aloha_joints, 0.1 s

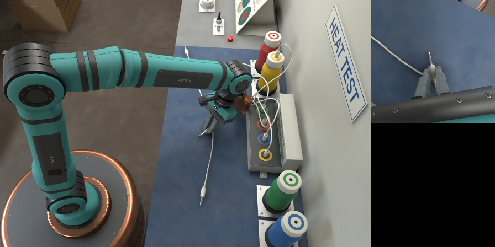R joints -28 8 107 -6 87 -16, 569 242 23, -28 -27 -92, -71 71 1, 13. Camera 581 -337 906, -9 55 -83, 99 15 -1
[-0.488, 0.138, 1.870, -0.111, 1.517, -0.273, 0.11]

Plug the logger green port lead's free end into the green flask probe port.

[-0.431, 0.066, 1.835, -0.039, 1.489, -0.336, 0.00]
